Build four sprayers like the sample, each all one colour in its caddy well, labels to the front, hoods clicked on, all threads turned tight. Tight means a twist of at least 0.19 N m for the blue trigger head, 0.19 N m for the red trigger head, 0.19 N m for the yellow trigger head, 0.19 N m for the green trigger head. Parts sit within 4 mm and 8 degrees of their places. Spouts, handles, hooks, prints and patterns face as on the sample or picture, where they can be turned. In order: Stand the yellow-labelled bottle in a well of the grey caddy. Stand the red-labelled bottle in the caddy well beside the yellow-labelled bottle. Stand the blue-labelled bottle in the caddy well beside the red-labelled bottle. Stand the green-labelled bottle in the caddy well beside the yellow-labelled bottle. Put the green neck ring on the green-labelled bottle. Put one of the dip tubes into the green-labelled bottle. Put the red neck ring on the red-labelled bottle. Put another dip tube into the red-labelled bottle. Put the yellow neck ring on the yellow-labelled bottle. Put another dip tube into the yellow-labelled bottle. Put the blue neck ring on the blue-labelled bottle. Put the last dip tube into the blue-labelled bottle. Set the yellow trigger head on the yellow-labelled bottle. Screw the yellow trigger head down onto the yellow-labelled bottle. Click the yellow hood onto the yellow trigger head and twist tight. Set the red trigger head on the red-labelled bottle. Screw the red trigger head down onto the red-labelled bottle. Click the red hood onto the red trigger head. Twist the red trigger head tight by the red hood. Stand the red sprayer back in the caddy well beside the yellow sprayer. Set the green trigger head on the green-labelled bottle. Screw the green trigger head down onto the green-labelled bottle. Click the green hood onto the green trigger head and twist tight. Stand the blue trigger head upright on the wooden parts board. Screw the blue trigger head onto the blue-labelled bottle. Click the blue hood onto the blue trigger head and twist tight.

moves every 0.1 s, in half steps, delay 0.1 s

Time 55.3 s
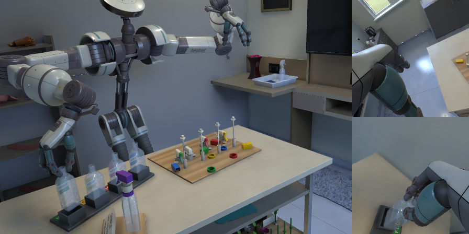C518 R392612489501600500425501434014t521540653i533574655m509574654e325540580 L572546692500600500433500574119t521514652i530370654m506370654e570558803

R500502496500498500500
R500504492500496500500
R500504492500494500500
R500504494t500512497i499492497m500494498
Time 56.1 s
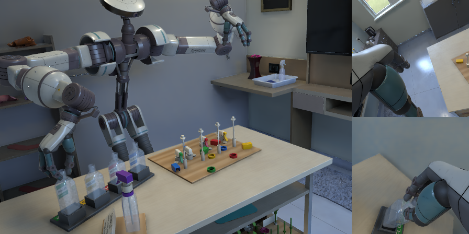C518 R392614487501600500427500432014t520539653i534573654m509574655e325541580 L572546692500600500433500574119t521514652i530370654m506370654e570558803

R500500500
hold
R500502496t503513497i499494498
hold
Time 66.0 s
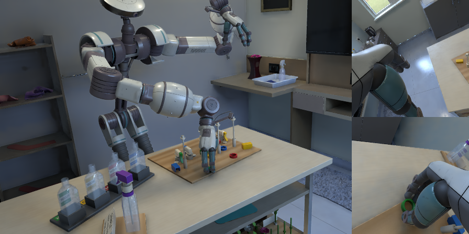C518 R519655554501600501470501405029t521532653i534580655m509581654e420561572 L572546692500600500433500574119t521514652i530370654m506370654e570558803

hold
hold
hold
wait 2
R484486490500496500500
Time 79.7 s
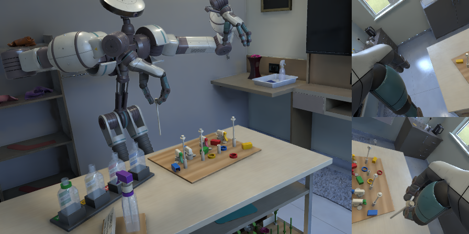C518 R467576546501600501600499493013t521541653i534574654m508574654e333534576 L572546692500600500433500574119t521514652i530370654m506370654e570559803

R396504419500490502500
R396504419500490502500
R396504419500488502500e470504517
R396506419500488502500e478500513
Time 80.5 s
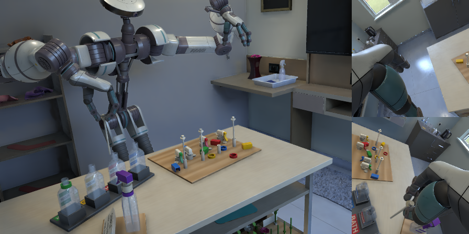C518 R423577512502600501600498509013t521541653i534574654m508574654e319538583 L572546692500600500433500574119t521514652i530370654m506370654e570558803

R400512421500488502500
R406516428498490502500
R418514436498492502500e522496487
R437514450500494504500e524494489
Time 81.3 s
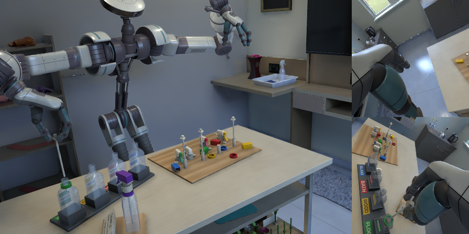C518 R392582488502600501598498520013t521541653i534574654m508574654e325539580 L572546692500600500433500574119t521514652i530370654m506370654e570558803

hold
R502500500
R506504500498500500500m501498500
R506508500
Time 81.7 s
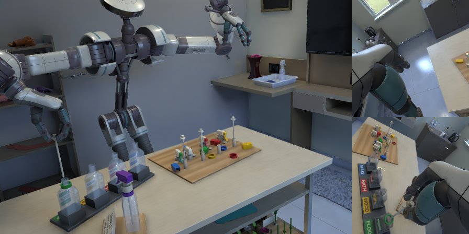C518 R391582488501600500598499520013t521541653i534574654m508574654e325539580 L572546692500600500433500574119t521514652i530370654m506370654e570558803

R504510500
R502512500
R502512500
R500508500
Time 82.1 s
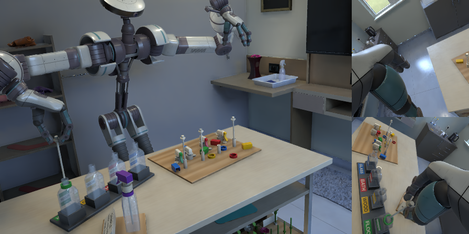C518 R392584488501600500598499520014t521541653i534574654m510575655e325539580 L572546692500600500433500574119t521514652i530370654m506370654e570558803

hold
hold
hold
R502512502
R502528502
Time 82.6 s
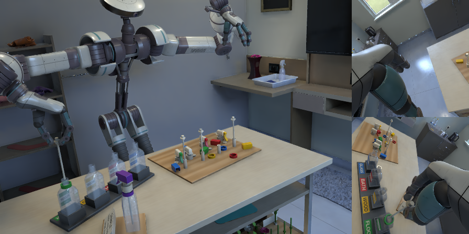C518 R392585488501600500598499520014t521541653i534574654m510575655e325540580 L572546692500600500433500574119t521514652i530370654m506370654e570558803

R500552500
R498570498
R496588496
R496594496
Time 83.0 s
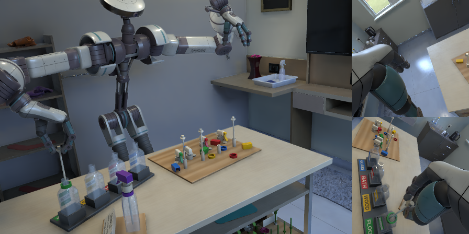C518 R393595489501600500598499520014t521541653i534574654m510575655e325542580 L572546692500600500433500574119t521514652i530370654m506370654e570558803

R498586496e506516496
R498570498
R498548500
R498532500
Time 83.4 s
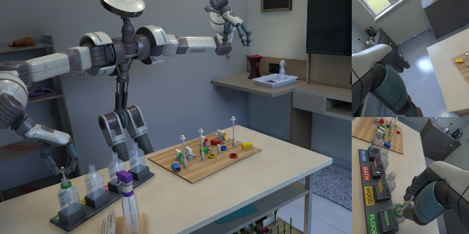C518 R392612488501600500598499520014t521541653i534574654m510575655e326546579 L572546692500600500433500574119t521514652i530370654m506370654e570559803

R500516500
hold
hold
hold
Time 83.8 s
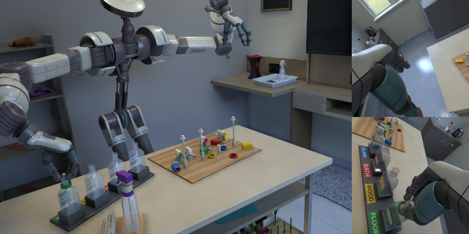C518 R392617488501600500598499520014t521541653i534574654m510575655e326548579 L572546692500600500433500574119t521514652i530370654m506370654e570559803

Rt500503499i500498499m500498499
Rt500501500i500499500m500499500
Rt500499500i500501500m500501500
hold
R500500500500498500500t500499500i500502500m500502500
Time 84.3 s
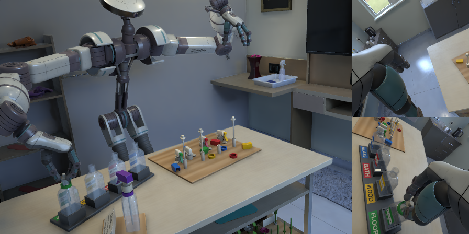C518 R392617488501600500598499520015t521539653i534575655m510575655e326548579 L572546692500600500433500574119t521514652i530370654m506370654e570559803

R500496500t500499500
R500476500t500495500i500506500m500506500
R500456500t500492500i500508500m500509500
R504448502t500490500i500510500m500510499
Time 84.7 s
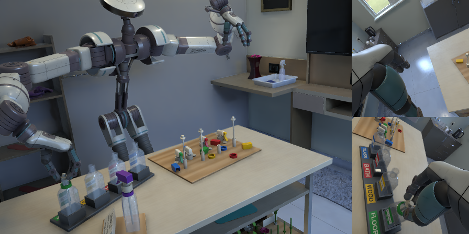C518 R392615488501600500598499521021t521537653i534578655m510578655e326547579 L572546692500600500433500574119t522514652i530370654m506370654e570559803

R512452508t500490500i500510500m500510499
R532474519
R555494533e494492502
R583506548m499501500e494494504
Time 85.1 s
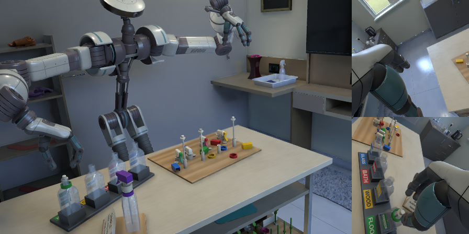C518 R395606490501600499598499521044t521526653i534590655m510591654e325545580 L572546692500600500433500574119t521514652i530370654m506370654e570559803

R599508558e498496500
R608512567e502502500
R610512567e510502494
R612510567e518500490
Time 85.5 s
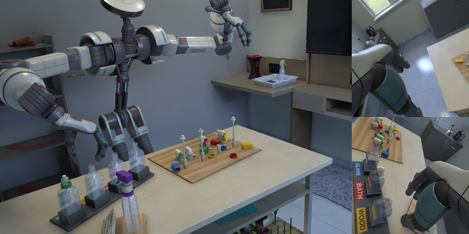C518 R414608501500600500598500521047t521524653i534591655m509592654e324545580 L572546692500600500433499574119t521514652i530370654m506370654e570558803

R612516569e524502487
R612514567e528502485
R610518567e534504483
R612514567e545502479
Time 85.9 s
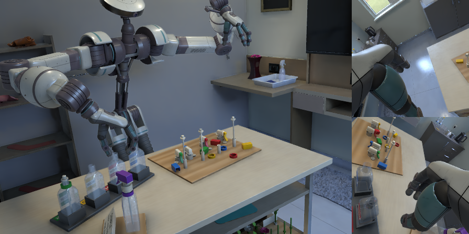C518 R438610515500600500598500521047t521524653i534591655m509592654e329545578 L572546692500600500433499574119t521514652i530370654m506370654e570558803

R612516569e549500479
R612520569e553502479
R612520567e561504478
R610520567e567504478
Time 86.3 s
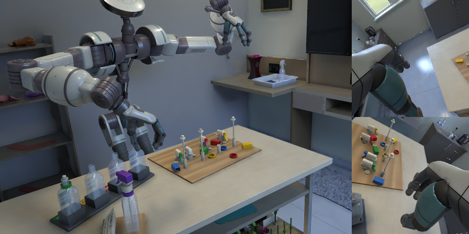C518 R461614529500600500598500521047t521524653i534591655m509592654e340545573 L572546692500600500433500574119t521514652i530370654m506370654e570558803

R610524567e573504478
R610524567e577502480
R610526567e585504480
R610524567e586504484
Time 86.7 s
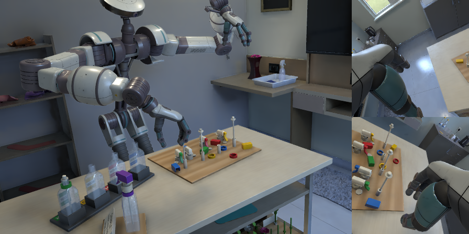C518 R485619543500600500598500521047t521524653i534591655m509592654e355545568 L572546692500600500433499574119t521514652i530370654m506370654e570558803

R608530567e590506486
R608528565e594506490
R606536565e598510494
R608538565e602512499
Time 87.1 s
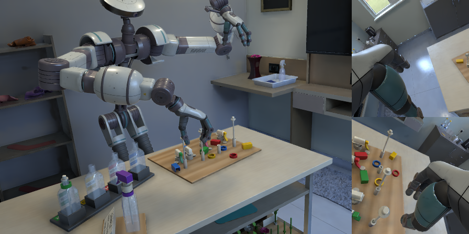C518 R508624557500600501598500521047t521524653i534591655m509592654e375546565 L572546692500600500433500574119t521514652i530370654m506370654e570558803

R606542565e604516505
R602550563e604520511
R601554559e602522515
R587564552e594530516
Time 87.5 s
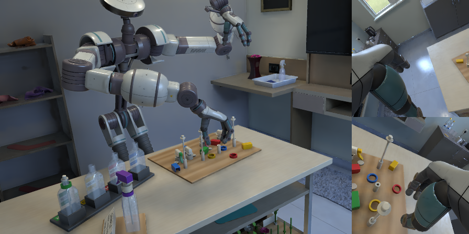C518 R530633571500600501598500521047t521524653i534591655m509592654e397549566 L572546692500600500433500574119t521514652i530370654m506370654e570558803

R571566544e578536518
R549554527e554530517
R530546517e534526513
R510530506
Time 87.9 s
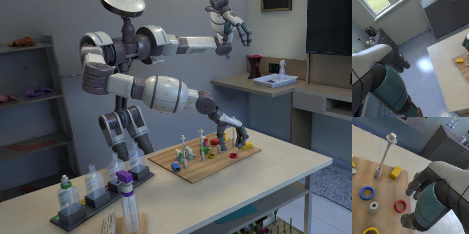C518 R546645580500600501598500521047t521524653i534591655m509592654e414556570 L572546692500600500433500574119t521514652i530370654m506370654e570558803

hold
hold
hold
R500512502
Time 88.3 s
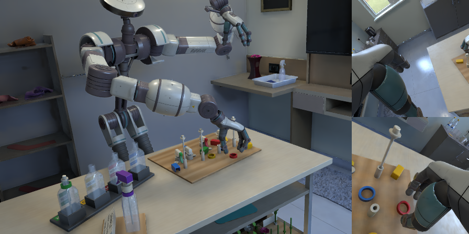C518 R547649581501600500598499521047t521524653i534591655m509592654e416558571 L572546692500600500433500574119t521514652i530370654m506370654e570558803

R500522502502502500500
R498526502
R498522500
R498516500
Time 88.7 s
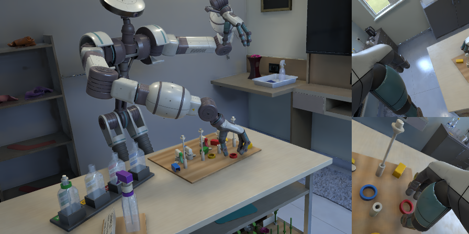C518 R547653581500600501598499520047t521524653i534591655m509592654e416560571 L572546692500600500433500574119t521514652i530370654m506370654e570558803

R500512502
R500504500
Rt501501500
hold
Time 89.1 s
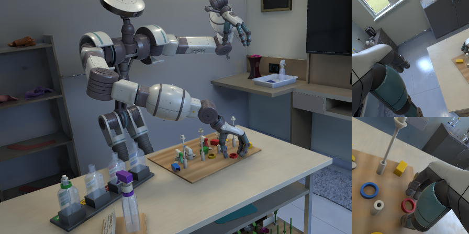C518 R547655581500600501598499520047t521524653i534591655m509592654e417562572 L572546692500600500433500574119t521514652i530370654m506370654e570558803

hold
R500502500t501504500i500497500m500497500
Rt500508500i500493500m500494500
Rt500511500i500490500m500491500
Rt500513500i500489500m500490500
R500502500t500506499i500495500m500496500
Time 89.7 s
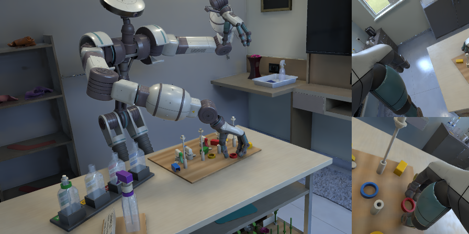C518 R547655581500600501598500520036t521529654i534584655m509586654e416561572 L572546692500600500433500574119t521514652i530370654m506370654e570558803

Rt500501499i499500500m500496500
Rt501505499i499497499m500499500
Rt501508499i499496499
hold
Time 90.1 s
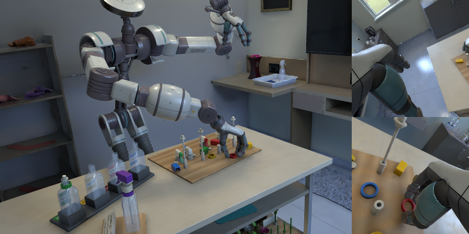C518 R547655581500600501598499520029t521531653i533580655m509580654e416561571 L572546692500600500433500574119t521514652i530370654m506370654e570558803

Rm500499499
R500498500i500496499
R500476500e498480498
R498448498e492464494
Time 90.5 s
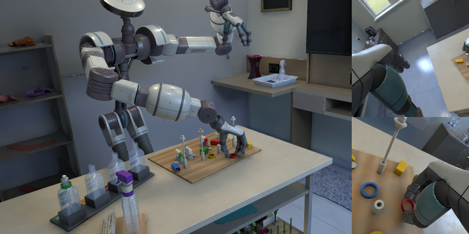C518 R547654581500600501598499520027t521533654i534580655m509581654e416561571 L572546692500600500433500574119t521514652i530370654m506370654e570558803

R482418492e470450485
R456408485e446448481
R431402470
R411404462
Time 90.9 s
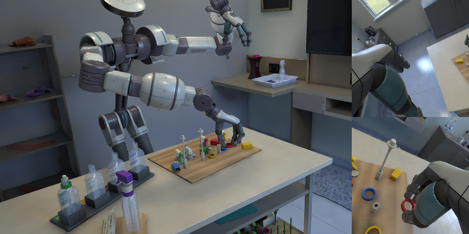C518 R541638579501600501598499520027t521533654i534580655m509581654e410552569 L572546692500600500433500574119t521514652i530370654m506370654e570559803

R393424457e388462483
R387432453e382466489
R383440451e378474497
R381446451e380484503
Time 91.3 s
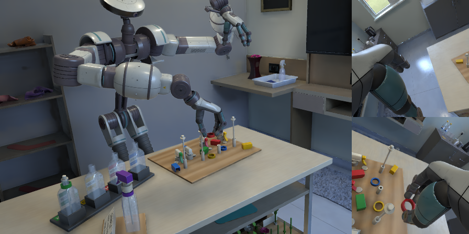C518 R519621570501600501598498520027t521533654i534580655m509581654e387543565 L572546692500600500433500574119t521514652i530370654m506370654e570558803

R377452449e382488509
R375460449e384492515
R375464447e385496521
R373468447e387498527
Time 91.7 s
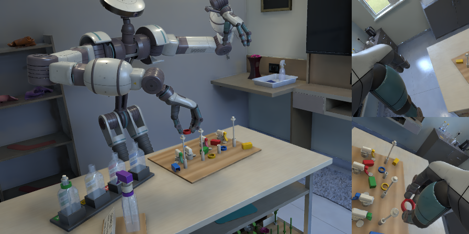C518 R494612560501600501598498520027t521533654i534580655m509581654e362541567 L572546692500600500433500574119t521514652i530370654m506370654e570558803

R371476447e391500531
R371480447e397502535
R371486447e405506538
R371488445e411506540
